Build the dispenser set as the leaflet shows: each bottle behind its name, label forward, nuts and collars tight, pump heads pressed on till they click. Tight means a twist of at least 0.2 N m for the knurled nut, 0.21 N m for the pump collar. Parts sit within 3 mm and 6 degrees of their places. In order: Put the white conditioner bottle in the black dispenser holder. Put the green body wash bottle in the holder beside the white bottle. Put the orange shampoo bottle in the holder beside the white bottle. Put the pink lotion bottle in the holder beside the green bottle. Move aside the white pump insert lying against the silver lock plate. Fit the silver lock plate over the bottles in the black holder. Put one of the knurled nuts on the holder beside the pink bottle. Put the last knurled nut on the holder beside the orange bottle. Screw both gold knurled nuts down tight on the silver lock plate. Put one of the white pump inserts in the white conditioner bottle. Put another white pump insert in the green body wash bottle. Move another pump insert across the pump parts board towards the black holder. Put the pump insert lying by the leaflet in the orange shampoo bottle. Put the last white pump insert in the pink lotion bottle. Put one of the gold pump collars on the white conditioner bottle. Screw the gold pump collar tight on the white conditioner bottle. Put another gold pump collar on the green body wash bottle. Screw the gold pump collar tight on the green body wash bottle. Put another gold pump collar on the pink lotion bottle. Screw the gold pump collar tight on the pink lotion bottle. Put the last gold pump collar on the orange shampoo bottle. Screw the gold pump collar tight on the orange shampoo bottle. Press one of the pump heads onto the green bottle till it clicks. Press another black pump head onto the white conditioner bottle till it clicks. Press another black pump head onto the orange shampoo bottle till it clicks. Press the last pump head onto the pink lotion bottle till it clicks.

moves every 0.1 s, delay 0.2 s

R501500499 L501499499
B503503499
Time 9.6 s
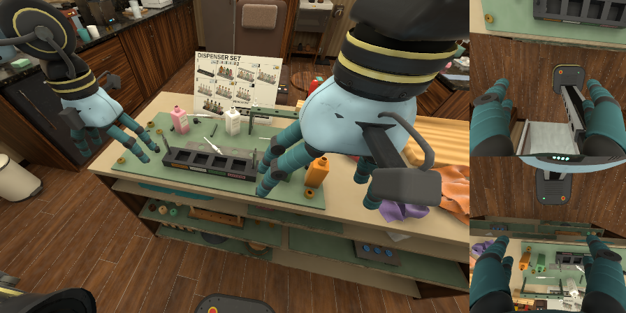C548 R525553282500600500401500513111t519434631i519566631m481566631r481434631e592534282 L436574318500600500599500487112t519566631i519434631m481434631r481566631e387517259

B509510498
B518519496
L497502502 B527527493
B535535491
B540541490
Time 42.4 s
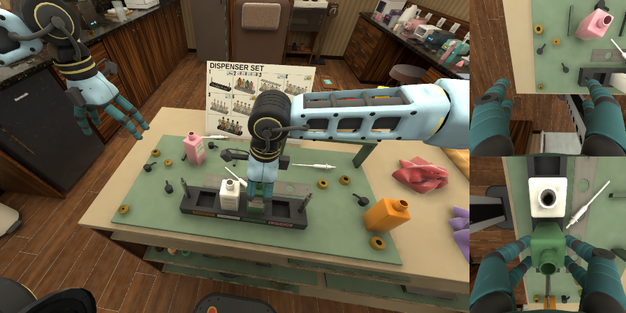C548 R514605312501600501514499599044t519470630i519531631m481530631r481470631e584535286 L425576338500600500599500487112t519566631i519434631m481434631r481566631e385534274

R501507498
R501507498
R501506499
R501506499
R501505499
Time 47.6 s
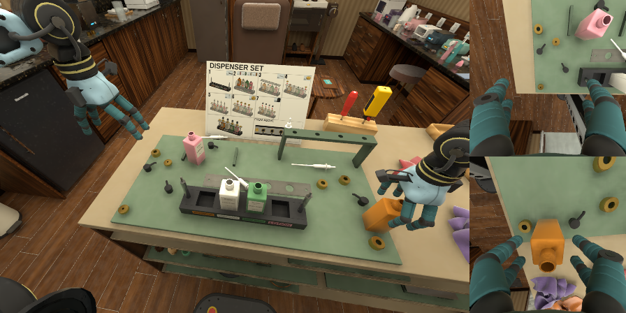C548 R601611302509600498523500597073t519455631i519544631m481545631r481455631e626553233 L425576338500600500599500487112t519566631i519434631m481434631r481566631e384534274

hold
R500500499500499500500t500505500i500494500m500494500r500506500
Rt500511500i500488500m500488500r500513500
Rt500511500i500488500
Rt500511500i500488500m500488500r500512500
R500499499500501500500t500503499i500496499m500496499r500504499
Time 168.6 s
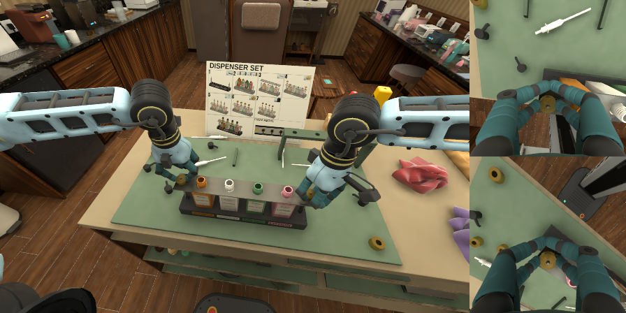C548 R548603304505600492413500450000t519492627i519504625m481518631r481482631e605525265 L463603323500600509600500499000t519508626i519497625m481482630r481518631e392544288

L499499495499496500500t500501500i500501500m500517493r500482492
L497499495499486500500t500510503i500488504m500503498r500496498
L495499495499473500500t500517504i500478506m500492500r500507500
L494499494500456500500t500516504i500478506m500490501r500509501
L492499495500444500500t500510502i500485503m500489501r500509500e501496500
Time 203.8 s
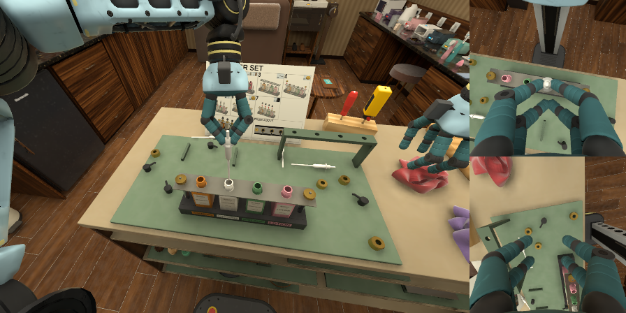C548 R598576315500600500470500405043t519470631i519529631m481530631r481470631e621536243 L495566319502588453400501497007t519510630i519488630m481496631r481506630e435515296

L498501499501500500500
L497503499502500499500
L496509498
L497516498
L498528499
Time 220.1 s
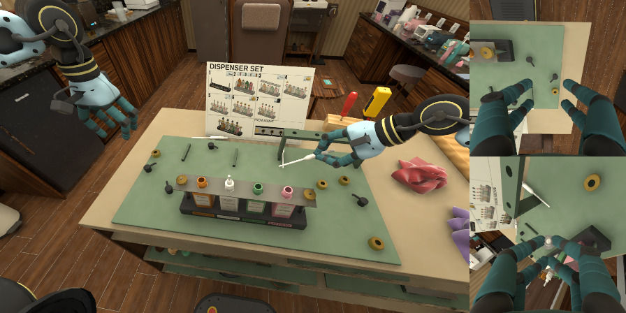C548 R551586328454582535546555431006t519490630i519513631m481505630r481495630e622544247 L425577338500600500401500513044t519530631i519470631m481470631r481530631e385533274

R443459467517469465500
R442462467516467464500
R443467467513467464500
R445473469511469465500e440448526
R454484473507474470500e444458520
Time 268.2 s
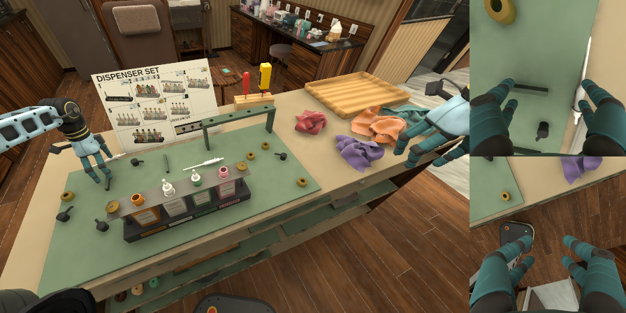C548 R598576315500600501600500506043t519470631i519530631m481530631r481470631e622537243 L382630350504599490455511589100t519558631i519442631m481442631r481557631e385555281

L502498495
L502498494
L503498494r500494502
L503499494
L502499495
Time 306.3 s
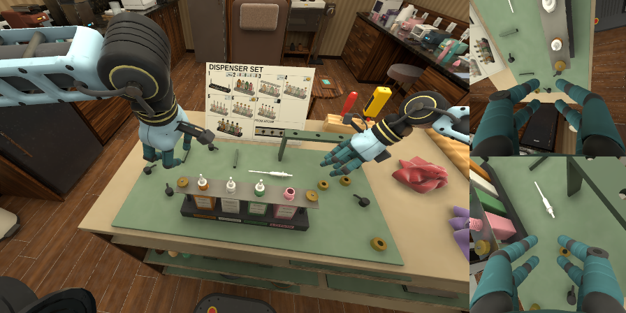C548 R565609335446584509549523584029t519478631i519523631m481523631r481478631e618552259 L461575321489596526477523405023t519519631i519480631m481480631r481520631e392532284

R470532518521483514500 L443502527492457489500
R479522512516489509500 L445502526491458491500e488512488
Re494511507 L449501525491461493500e494506493
L456500521492466495500
L466500516494473497500
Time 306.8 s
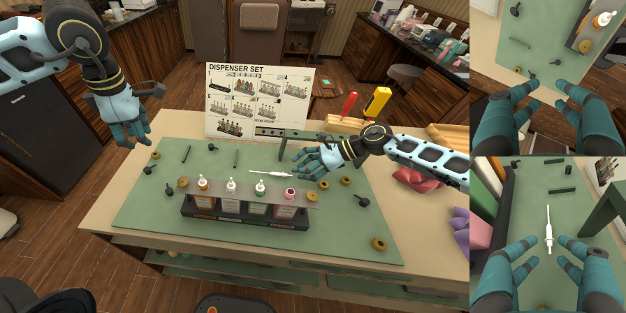C548 R551623343427567513519502598029t519478631i519523631m481523631r481478631e613564266 L437576332497600508540509409023t519519631i519480631m481480631r481520631e384540277

R500500499 L477500510496482499500
R500500499500500501500 L488500505498490500500
hold
hold
hold
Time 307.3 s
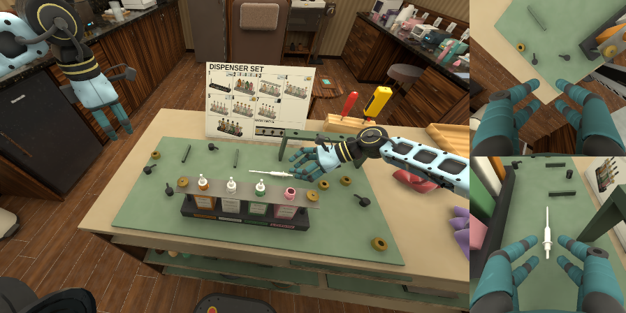C548 R550623344426566514519500598029t519478631i519523631m481523631r481478631e613564266 L426576338500600499567499426023t519519631i519480631m481480631r481520631e384540276

hold
hold
L501499499
hold
L501499499
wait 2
R491507501
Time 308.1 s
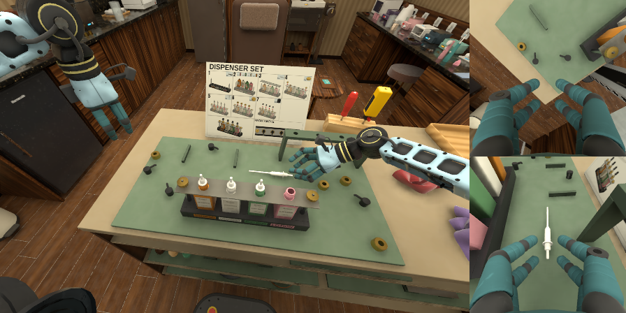C548 R550623344426565514519500598029t519478631i519523631m481523631r481478631e613564266 L426576338500600499567500426023t519519631i519480631m481480631r481520631e384540277

R482515502501500499500
R477520503e489515510
R479518502e489513511
R486512501e493510505
hold
hold
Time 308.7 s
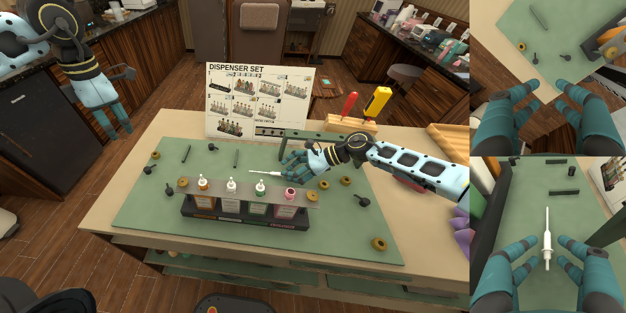C548 R543630345426566514518500598029t519478631i519523631m481523631r481478631e610568270 L426576338500600499567500426023t519519631i519480631m481480631r481520631e384540276

hold
Rt500505500i500495500m500495500r500505500
R501499499500499500500
Rt500505500i500495500m500495500
R500499499500500500500t500505500i500495500m500495500r500505500
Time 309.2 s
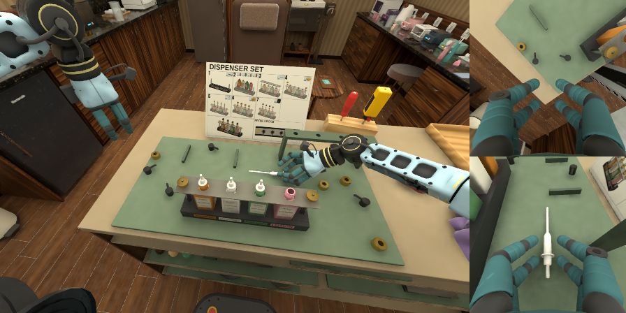C548 R542631345426566514518499598021t519482631i519519631m481519631r481481631e609569270 L426576338500600499567500426023t519519631i519480631m481480631r481520631e384540277

Rt500505500i500495500m500495500r500505500
Rt500505500i500495500m500495500
Rt500505500i500495500m500495500r500505500
Rt500505500i500495500m500494500r500505500
Rt500505500i500495500m500499500r500499500
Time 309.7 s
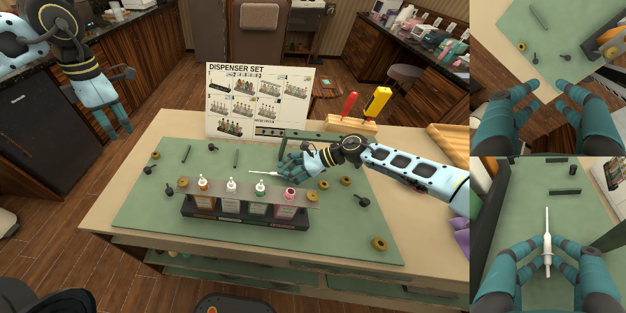C548 R542630345426566514518499598008t519489631i519513631m481513632r481486631e609568270 L426576338500600499567500426023t519519631i519480631m481480631r481520631e384540277

Rt500505500i500495500m500500499r500499500
Rt500504500i500495500
R500500499499501500500t500502499i500496498m500492498r500507498
Rt500507496i500488494m500484494r500515494
Rt500513492i500480488m500476488r500524488
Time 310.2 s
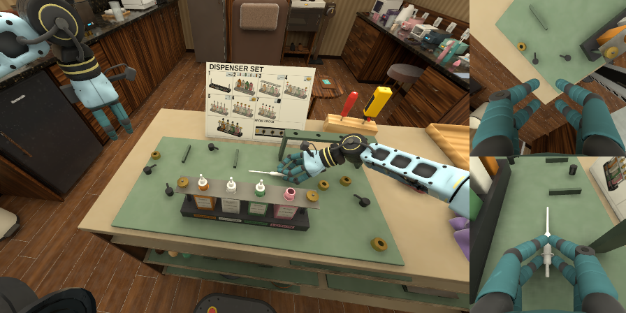C548 R542630345426566514519500598000t519494632i519507632m481512631r481486632e609568270 L426576338500600499567500426023t519519631i519480631m481480631r481520631e384540277

R500492499496502499500t500516490i500476484m500472484r500528484
R500479499490504497500t500515491i500477485r500528485
R499462498480509493500
R498446496470514488500
R496435491464519484500e485449517
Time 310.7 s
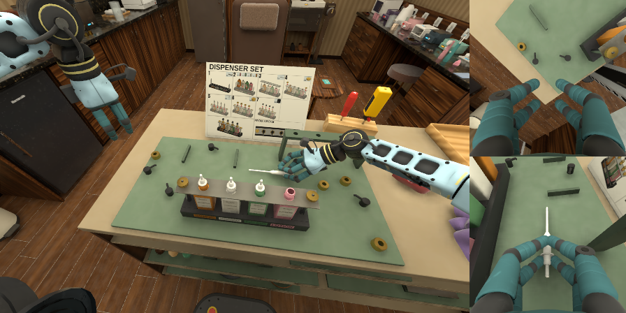C548 R542625345429570511524510597000t519496630i519506630m481510631r481488631e609564271 L426576338499600499567500426023t519519631i519480631m481480631r481520631e384540277

R495429484461522481500r500527485e481444515
R493428476462524479500e479445512
R492430470463524478500e476449510
R492434467464525476500e472452509
R491440465465526473500
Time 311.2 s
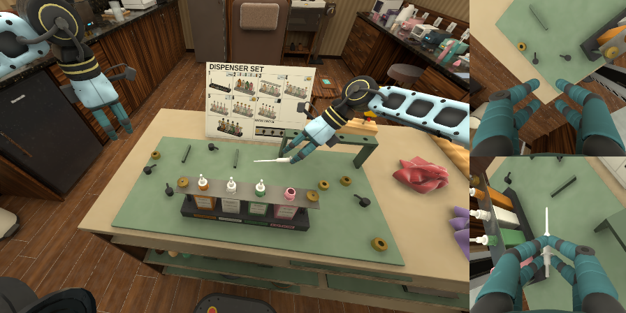C548 R540597338449585488558545568000t519496630i519506630m481510631r481488631e603542276 L426576338499600499567500426023t519519631i519480631m481480631r481520631e384540276

R490447464466527470500
R490454463467528468500
R490461463470527467500
R491467465474526467500 L501499499
R492474470478522470500
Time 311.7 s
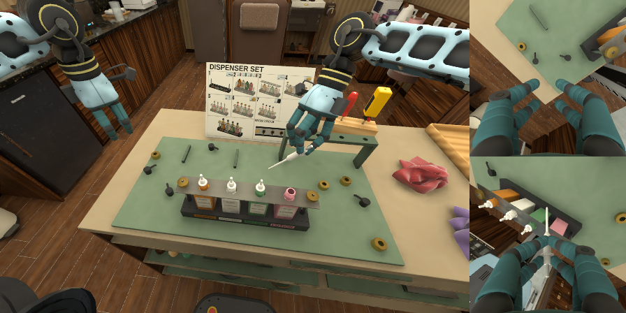C548 R537576323476588460593533516000t519496630i519506630m481510631r481488631e590526279 L426576338500600499567500426023t519519631i519480631m481480631r481520631e384540277

R494481476483517476500e472485504
R496488483488511483500
hold
hold
hold
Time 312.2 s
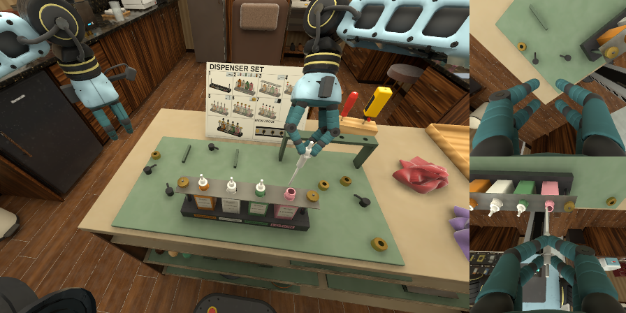C548 R535568313493582444599501488000t519496630i519506630m481510631r481488631e580520280 L426576338500600499567500426023t519519631i519480631m481480631r481520631e385540277

hold
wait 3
R502500498
hold
hold
hold
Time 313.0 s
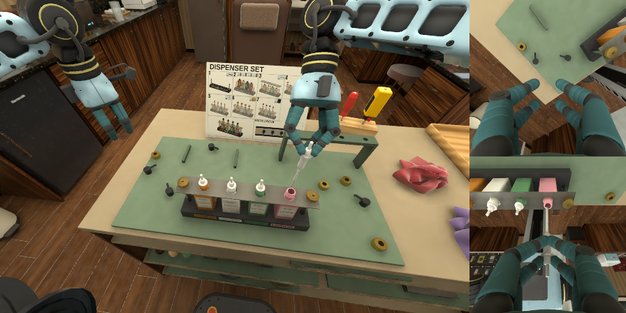C548 R535568313493582443599500488000t519496630i519506630m481510631r481488631e580520280 L426576338500600499567500426023t519519631i519480631m481480631r481520631e384540277

hold
R501501498498500500500
R502503498497500499500
R502504498
R502504498
R501508498
R501515498
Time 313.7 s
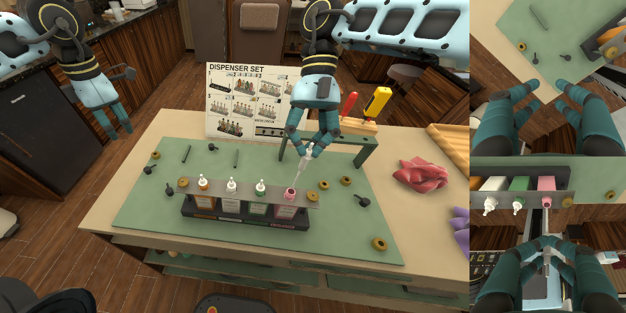C548 R535569313494580441599499488000t519496630i519506630m481510631r481488631e580520280 L426576338500600499567500426023t519519631i519480631m481480631r481520631e384540277

R501527498
R501536499
R501540499
R501539499500500501500
R501531499e500511506
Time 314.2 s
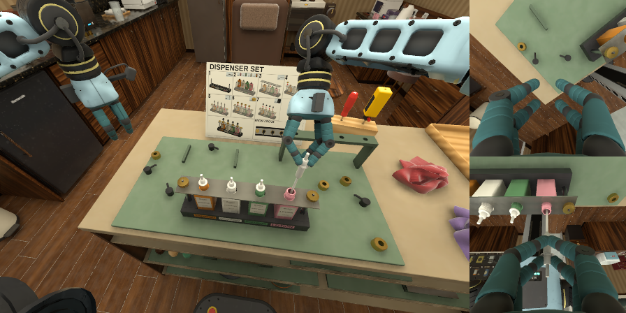C548 R535579313494580441599499488000t519496630i519506630m481510631r481488631e581525283 L426576338500600499567500426023t519519631i519480631m481480631r481520631e384540277

R501523498
R501512498
hold
R501501499
hold
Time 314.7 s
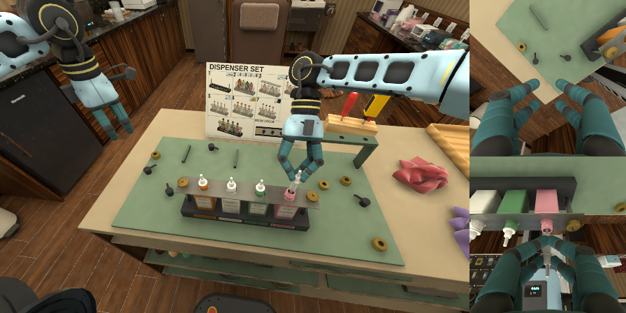C548 R535590313493580440599499488000t519496630i519506630m481510631r481488631e582528284 L426576338500600499567500426023t519519631i519480631m481480631r481520631e384540277

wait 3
R501501499
R501503499
R501505499
R501506499
R501506499
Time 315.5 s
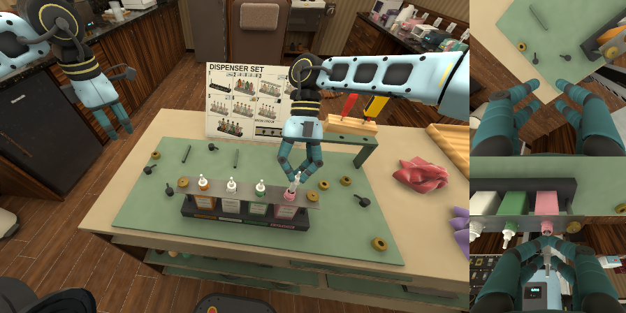C548 R535591313493580441599500488000t519496630i519506630m481510631r481488631e582528284 L426576338500600499567500426023t519519631i519480631m481480631r481520631e384540277

R501506498
R501506498
R501506498
R501506499
R501506499
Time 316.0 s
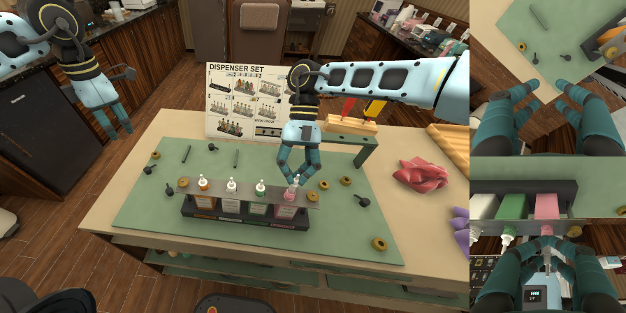C548 R535593313493580441599499488000t519496630i519506630m481510631r481488631e582530285 L426576338500600499567500426023t519519631i519480631m481480631r481520631e384540277

R501506499
R501506499
R501506498
R501506498
R501506498
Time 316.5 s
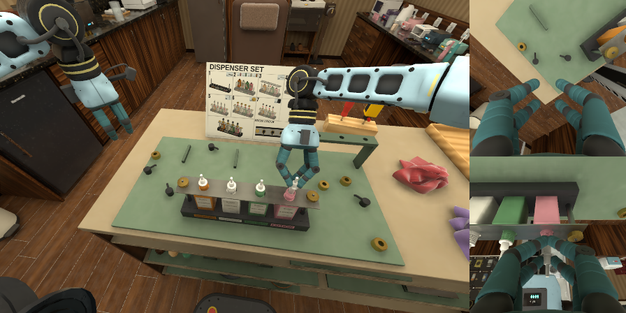C548 R535596313493580441599499488000t519496630i519506630m481510631r481488631e582531285 L426576338500600499567500426023t519519631i519480631m481480631r481520631e384540277

R501506499
R501506499
R501506499
R501506499
R501506499
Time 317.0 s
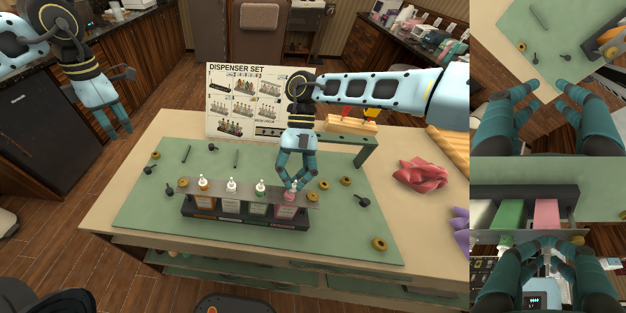C548 R535599313493580441599499488000t519496630i519506630m481510631r481488631e582532286 L426576338500600499567500426023t519519631i519480631m481480631r481520631e384540277

R501506499
R500505498
hold
R501502498
hold
